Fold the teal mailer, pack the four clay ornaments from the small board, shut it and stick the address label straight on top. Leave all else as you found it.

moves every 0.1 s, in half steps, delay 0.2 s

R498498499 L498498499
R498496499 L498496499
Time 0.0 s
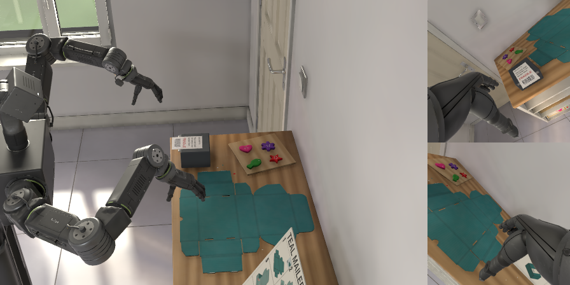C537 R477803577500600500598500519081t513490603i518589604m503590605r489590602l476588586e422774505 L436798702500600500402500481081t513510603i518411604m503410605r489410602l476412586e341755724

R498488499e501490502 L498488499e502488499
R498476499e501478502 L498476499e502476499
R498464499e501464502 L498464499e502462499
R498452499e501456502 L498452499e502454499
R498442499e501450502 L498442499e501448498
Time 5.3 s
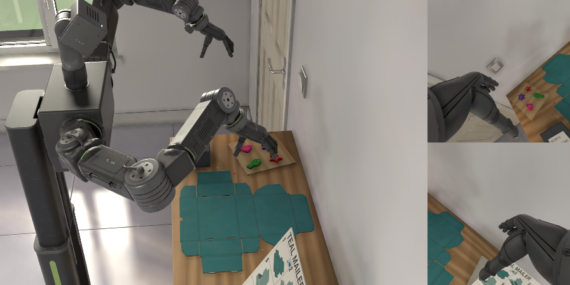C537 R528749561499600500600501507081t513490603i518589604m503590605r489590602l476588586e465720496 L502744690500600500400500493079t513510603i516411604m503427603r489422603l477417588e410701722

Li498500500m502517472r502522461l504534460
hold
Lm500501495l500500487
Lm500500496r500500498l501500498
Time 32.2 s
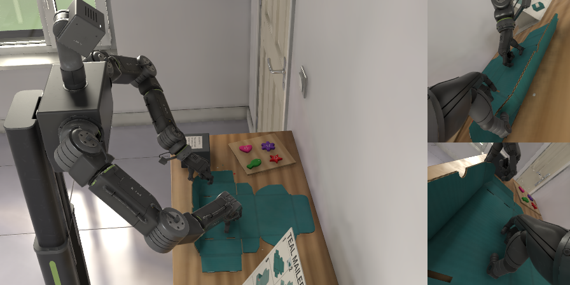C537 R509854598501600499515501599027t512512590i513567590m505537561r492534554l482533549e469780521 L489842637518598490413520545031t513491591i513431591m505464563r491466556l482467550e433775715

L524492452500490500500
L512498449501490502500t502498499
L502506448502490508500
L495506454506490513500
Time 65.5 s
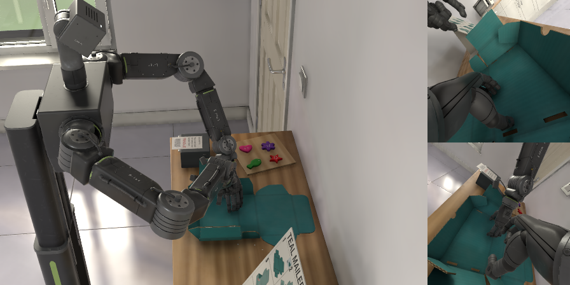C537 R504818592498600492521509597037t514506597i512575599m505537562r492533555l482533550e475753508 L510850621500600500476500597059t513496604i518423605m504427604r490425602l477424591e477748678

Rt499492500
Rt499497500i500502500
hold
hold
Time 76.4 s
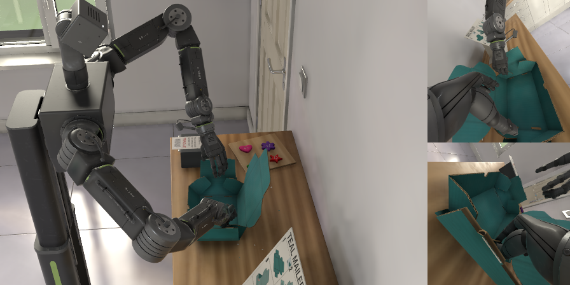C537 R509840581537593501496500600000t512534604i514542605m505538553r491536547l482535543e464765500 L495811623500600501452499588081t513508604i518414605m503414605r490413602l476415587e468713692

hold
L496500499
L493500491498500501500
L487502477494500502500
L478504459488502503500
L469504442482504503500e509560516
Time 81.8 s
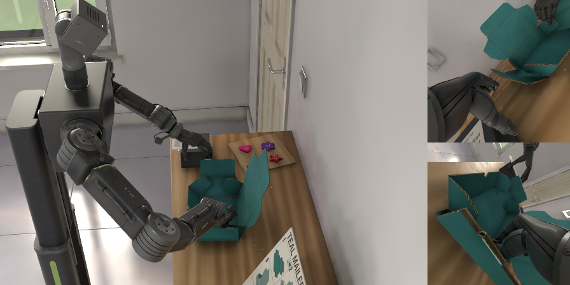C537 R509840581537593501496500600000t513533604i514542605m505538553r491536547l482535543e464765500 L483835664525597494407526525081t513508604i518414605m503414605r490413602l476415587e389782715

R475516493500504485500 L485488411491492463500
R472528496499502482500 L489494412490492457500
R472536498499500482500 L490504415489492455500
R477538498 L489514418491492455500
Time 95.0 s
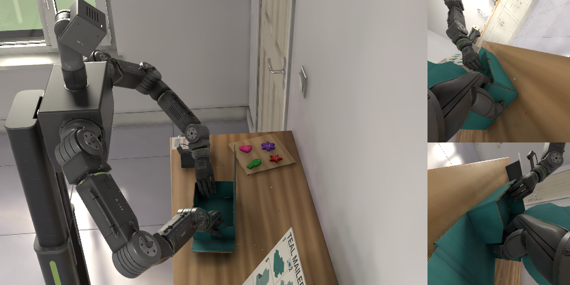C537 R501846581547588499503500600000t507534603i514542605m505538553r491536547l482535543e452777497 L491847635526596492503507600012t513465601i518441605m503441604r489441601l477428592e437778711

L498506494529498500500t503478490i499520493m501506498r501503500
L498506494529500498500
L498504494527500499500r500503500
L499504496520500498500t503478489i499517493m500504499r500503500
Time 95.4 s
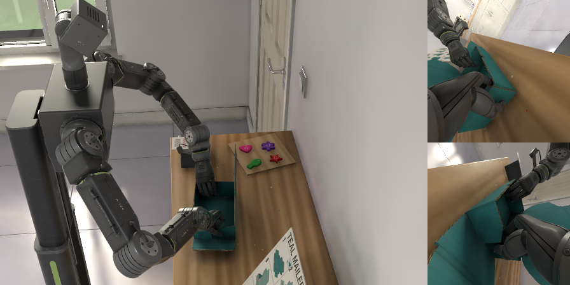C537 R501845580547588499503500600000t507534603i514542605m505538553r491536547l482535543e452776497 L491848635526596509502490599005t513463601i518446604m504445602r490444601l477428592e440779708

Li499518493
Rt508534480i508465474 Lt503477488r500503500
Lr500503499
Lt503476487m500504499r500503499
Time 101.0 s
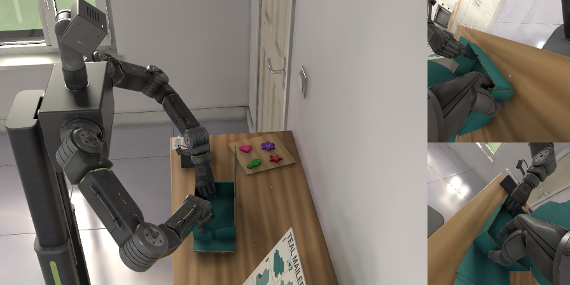C537 R488839580510599499506500600010t512523604i512555606m505536562r492534556l482533549e457768495 L491848634526595519503480598004t513464603i517447604m503447603r490448601l477428592e442779707

Rt500504500
Rt500504500
Rt500504500i500496500
R498500501t500505500i500496501
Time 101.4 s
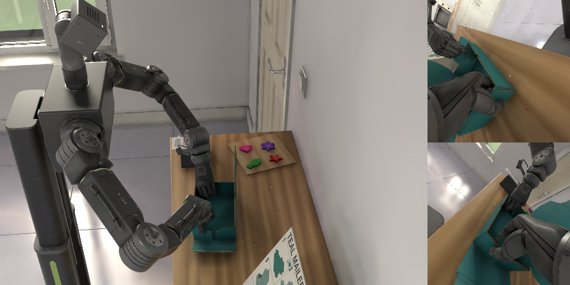C537 R488839580510599499506500600002t512528605i513548605m505536562r492534556l482533549e457768495 L491848634526595519503480598004t513464603i517447604m503447603r490448601l477428592e442779707

Rt500505500
Rt500505500i500496500
Rt500502499
Rt502515494i503483493m500500499r500500499 Li500519493m500504498r501506497
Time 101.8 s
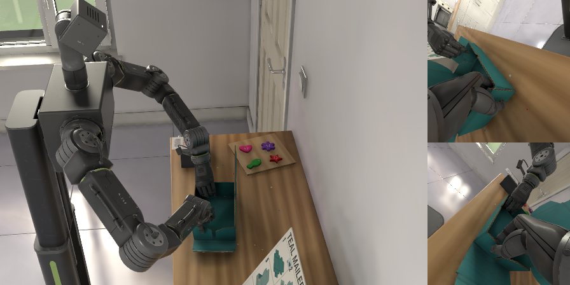C537 R488839580510599499506500600000t512532605i514545606m505536562r492534556l482533549e457768495 L491848634526595519503480598004t513464603i517447604m503447603r490448601l477428592e442779707

Rt504528485i506472483m500500497r500500497l500500498
Rt506537477i508465474
Rm500500497
Rm500500497r500500498l501500498
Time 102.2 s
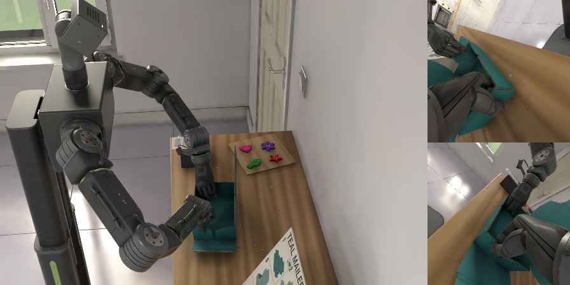C537 R488840580510599499506500600000t513533604i514542605m505536559r492534553l482533548e457768495 L491848634526595519503480598004t514464603i520448605m503447603r490449600l477428592e442779707

Ri508466475r500500498
Rm500500497r500500498l501500498 Lt501477488i497516494m500503499r500504498l500499500
Lt500484493i497512496m500501500r500503498
Rm500500498r500500498l500500498 Lt500487495i498510497m500500501r500502499l500499500
Lt500490496i499508497m500499500r500501500l500498499
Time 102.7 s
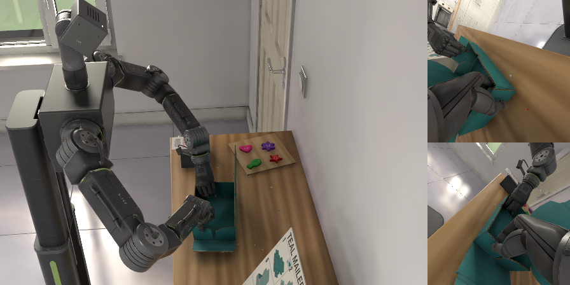C537 R488840580510599499506500600000t513534604i514542605m505536556r492534551l483533546e457768495 L491848634526595519503480598005t513464603i518447605m503447603r490448600l477427592e442779707

Rm500501498r500500498 Lt501491497i500507498r499500500
Lt500493497m500499500r500499500
Lt500494498i500506499
Rm500501499r500501499l500501499 Lm500498501r500499501
Lt500495498r500498501
R503502503500494500500 Li499505499r500497502
R507506504500492500500 Li499505498r500499501
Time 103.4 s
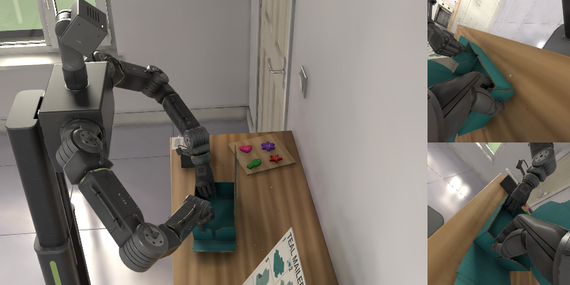C537 R488840580510599499506500600000t513534604i514543605m505538553r492534548l482534543e457768495 L491848634526595519502480598007t513465603i518447605m503444604r490446601l478428593e442779706

R513510502500496500500r499501499l500501500 Lr500499501
R515516496500504500500
R515522494 Lt501496499r500501500
R513526494
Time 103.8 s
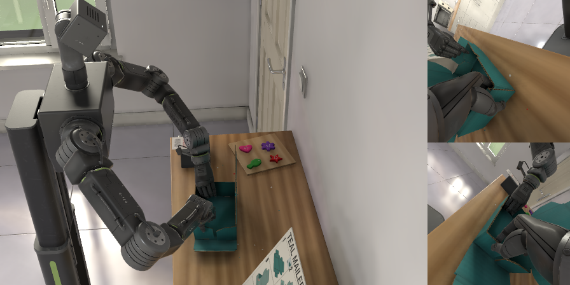C537 R490840581510599500503500600000t513534604i514542605m505538553r491535548l482535543e458768496 L491848634527595519502480598008t512465603i517446605m503444604r490445602l478428592e442779706

R513528496
R508526498
hold
Li500505499
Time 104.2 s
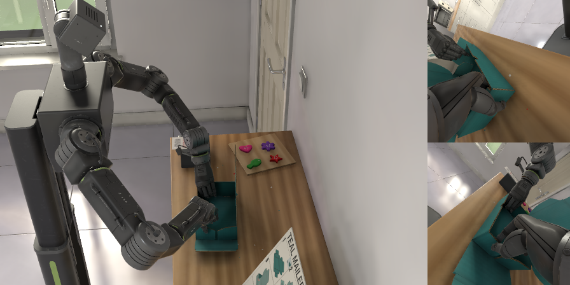C537 R492841581510599500505499600000t513534604i514542605m505538553r491535548l482535543e458769497 L491848634526595519502480598008t513465603i517446604m503444604r490446602l477428592e442779706

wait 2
Lt501487495i500510497m500502500r500502499
Lt503475487i500517494m501506498r500504499l500499500
Lt504471482i499520492m501507497
Lt504471482m500506497r500503499
Li499521491m500505498r500504499
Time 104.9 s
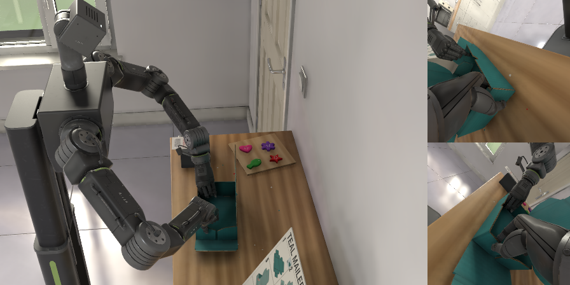C537 R492842581510599500505499600000t513534604i514542605m505538553r491535548l482535543e458769497 L491848635526595519502480598005t514464603i518447605m504446604r490447601l477427592e442779706

Lt504472483
hold
Rt504529484i507470480r500501499 L500502500
Rt510533481i504478488m500498504r500501500
Rt520536480i500506501m499501529r500496513l501498503
Rt528540475i501538501m498533551r499510543l500499523
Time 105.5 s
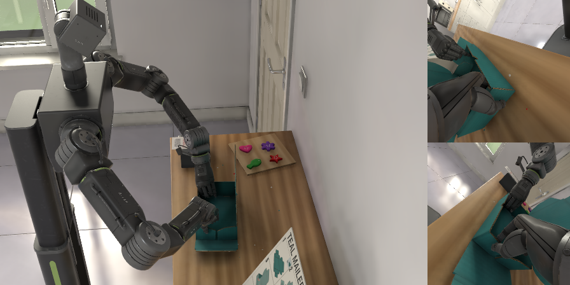C537 R492842581510599500505499600000t513534604i514542605m505538553r491535547l482535543e458769497 L491848635526595519502480598004t513463603i517447604m504447603r490448601l477426592e442779706

Rt531541469i505561486m498581537r495551552l493522542
Rt523537464i504557474m499586509r494589521l485560532
Rt509531467i504534479r495580494l483569507 Lt505470482i500517493m500504499
Rt504515480i504514488r498537488l489544493
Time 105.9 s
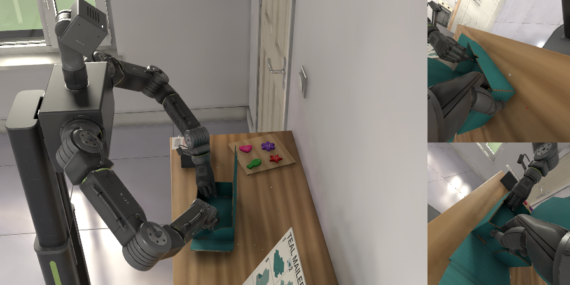C537 R492844580510599500504500600015t542563590i518595601m503587607r489555597l480540577e458770497 L491848635526595519503479598004t512465604i517449604m504447603r490447602l477426592e442779707

Rt502502496i500495504m500502499r500506496l498513493
Rt501487508i494469519m499469514r501481511l500496503
Rt492475512i493441522m500428503r503440508l505469510
Rt480466508i495437513m502421474r505422479l512442494
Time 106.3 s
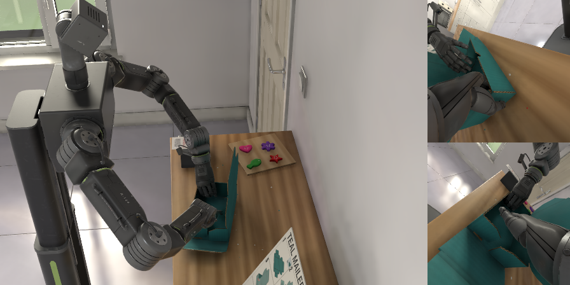C537 R492844580510599500505500600020t550585563i520614589m503622592r486615589l467597578e458770497 L491848635526595519503480598004t512464603i518449604m503447604r490447602l477426592e442779707

Rt472464497i500450501m503446458r505439459l514443472
Rt477472494i501475497r503474460l505466464
Rt483476499i501488497r501496481l504491477 Li499519492m500506498r500506498
Rt488486499i500497499m500499496r500500494l503500493
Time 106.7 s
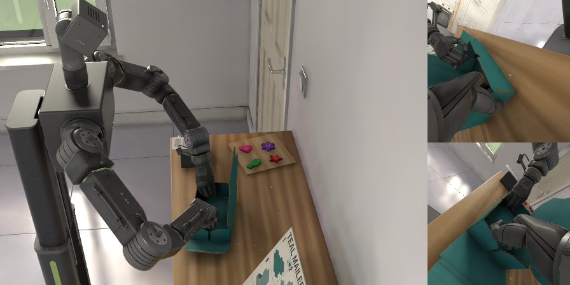C537 R492843581510600500505500600000t528553566i514546606m505538570r491535567l477535567e458769497 L491848634527595519503480598004t513463603i518447605m503446604r490447602l477426592e442779706

R500494500t496496500i500499500l501500497
R496462499t501501500i500498500r500500499l501500497
R495428506499502498500t503501500
R504422536499512498500
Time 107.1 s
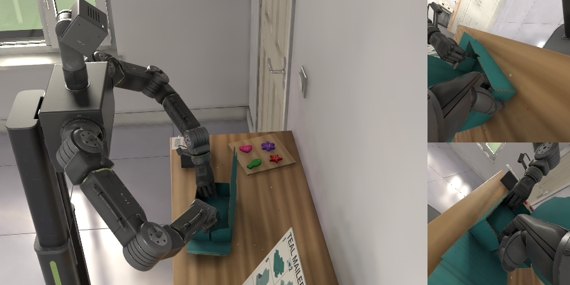C537 R492843580510600500505500600000t515536568i514543605m505537563r491534556l481532552e458769497 L491848634526595519503480598004t514464603i523448605m503447604r489447601l477426592e442779706

R519436572499522498500i500498499
R530462606499530498500i500501500
R537478621499536496500
R539488628498538494500i500501501
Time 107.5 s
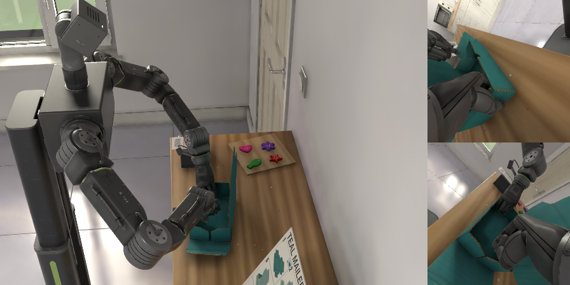C537 R493832585511599499511500599000t517537568i515538604m505536563r492534556l481532550e460768497 L491848634527595519502480598004t514464604i523448604m503447604r489447601l477426592e442779706

R539488628498540494500i500501500
R540490630498538494500
R537492629500536494500i499502501e534534634 Lr501506498
R527502623501528496500i500500501
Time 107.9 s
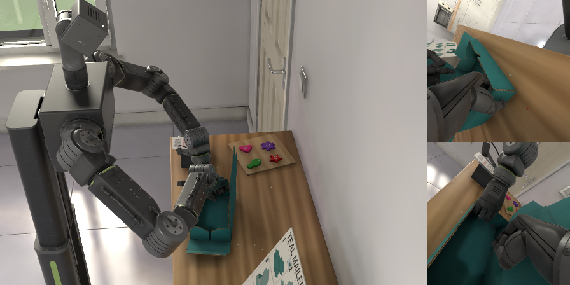C537 R501829609512599494535501594000t518537568i515538604m505536563r492534556l481532550e470779521 L491848634526595519502480598004t515464604i523448604m503447604r489447601l477426592e442779706

R517510610501518496500
R505520574i500501500
R500526535i500501500 Li494519492
R498540507
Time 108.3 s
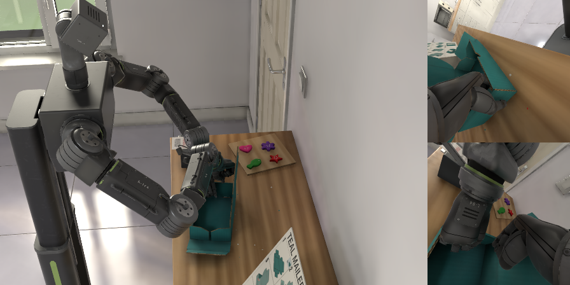C537 R506830630512599492549501587000t518537568i515538604m505536563r492534556l482532550e473783541 L491848635527595519502480598004t515464604i523448604m503447604r490447601l477426592e442779706

R499548496
R498542494
R498532492i499502501
Rl500501501
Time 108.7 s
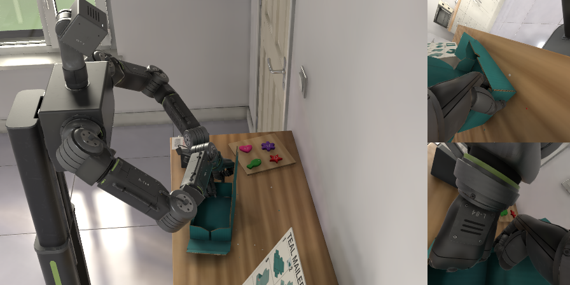C537 R506835633514599493549499587000t518536568i515537603m505536563r492534556l482532550e472785543 L491848635527595519503480598004t513464603i518448605m503447604r490447601l477426592e442779706

Lt505472483i499519492m501506497
hold
Ri499504501
Ri499505502l499500500
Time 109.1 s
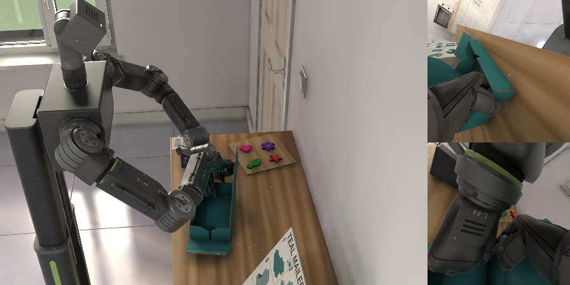C537 R506835633515599494549498587000t518536568i515536603m505536563r492534556l482533550e472785543 L491848635527595519503480598004t513464603i518448605m503447604r490447601l477426592e442779706

Lt504474485i499517493m500504498
R499530490 Lt503482491i499512495m500502499r501505498
Ri499506502 Lt502489495i499508497m500499500r501504498l500499500
Ri499507502 Lt501492497i500506499r500503499
Lt501494498i500504499m500498501r500501500
Ri498510503 Lt501496499i500503500m500498501r499500500l500499500
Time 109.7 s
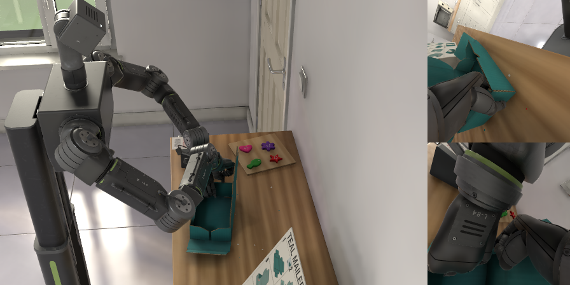C537 R506835633515599494549498587000t518536568i515536603m505536563r492534556l481533550e472785543 L491848635527595519503480598006t513465604i517448604m504446603r490448601l477426592e442779706

Ri498512503 Lt501497499i500502499m500498501
Lt501497499i500501500m500498501
Lt501498500r501500500
Ri498512503 Li500501500
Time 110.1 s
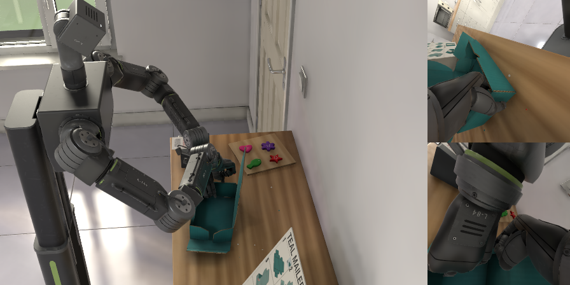C537 R506835633514599494549499587000t518536568i515537603m505536563r492534556l481533550e471785543 L491848635526595519502480598008t513466604i517447605m504444604r489447601l477425592e442779706

Ri498513503 Lr500499500
hold
Ri498514504
Lr500499501
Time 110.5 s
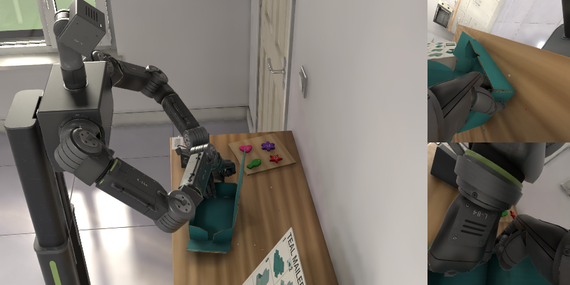C537 R506835633514599493549499587000t518536568i515537604m505536563r492534556l481533550e471785543 L491848635526594519502479598009t513466604i518447605m503443605r490446601l477425592e442779706

Ri498512503 Lt501495498i500503499m500501500
Ri498512503 Lt502483493i500509497m500504499r500501500
Ri498511502 Lt504472484i499516494m500508497r500504499l500501500
Ri498512503 Lt505467479i499520492m500509497r500505498
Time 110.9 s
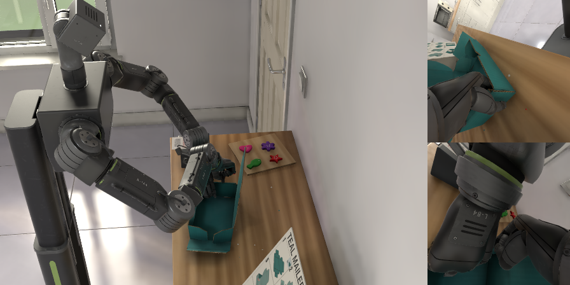C537 R506835633515599494549498587000t518537568i515539604m505536563r492534556l481533550e471785543 L491848635527594519502479598008t513466604i518447605m503444605r490445602l477425592e442779706

Ri498513503 Li499521491l500501500
Ri498512504 Ll500502500
Ri498513504
Ri498514505
Ll500502500
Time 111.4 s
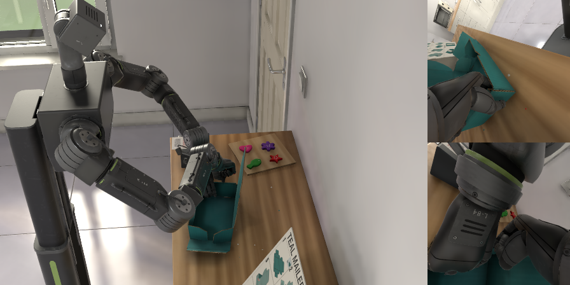C537 R506835633515599493549499587000t518537568i515540603m505536563r492534556l481533550e471785543 L491848635526595519503480598004t513463603i517447605m503446604r489446602l477428592e442779706

Ri498515505
Ri499503501l501500500 L503502497
Ri501492498 L501502498
Ri501488498
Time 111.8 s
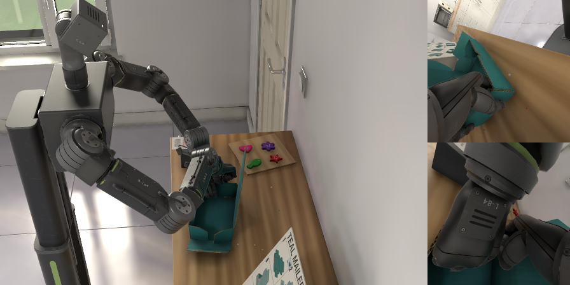C537 R506839632513599492549500587000t518537568i513553608m505536563r492534556l481533550e471786543 L492848635526595519503480598004t513463603i517447605m503446604r489447601l477430592e442779706

Ri502488497 Ll500501500
Ri502489497
hold
Ri501492498
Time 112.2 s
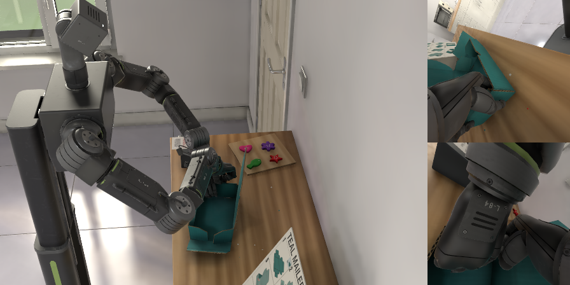C537 R506839632513599492549500587000t518537568i514545606m505536563r492534556l482533550e471786543 L491848634526595519503480598004t513463603i517447605m503446604r489446601l477431592e442779706

Ri501493498
R498498499i501492498
R500494500
R500486500i501491497
R494474487i501492497
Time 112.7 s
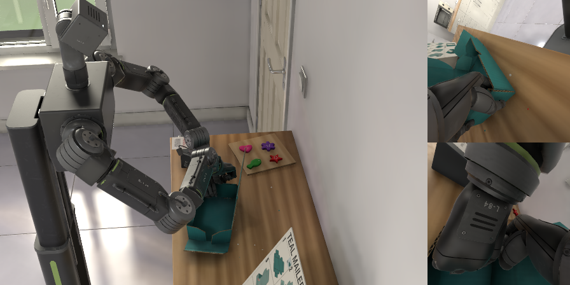C537 R506839632513599492549500587000t518537568i514543605m505536563r492534556l482533550e471786543 L491848634526595519503480598004t513463603i517447605m503446604r489446602l477431592e442779706

R487458462i501492497
R484458453
R487470462i501492497 Lt507470481i499520492m501509496l500501500
Ri500501500
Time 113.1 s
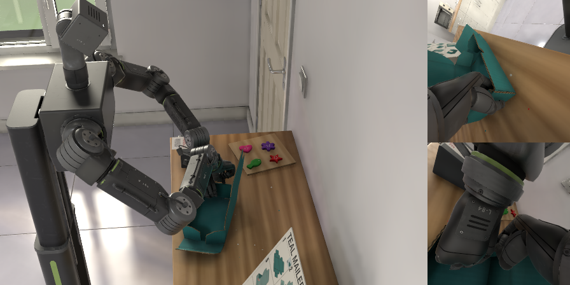C537 R505833628514599492550500587000t518537568i515536603m505536563r492534556l482533550e471784538 L492848635527595519503480598004t512463603i517448605m503445604r489445602l477431592e442779706

Ri499504502
Ri499505502
Li504521491m500506498l500501500
Ri500501500
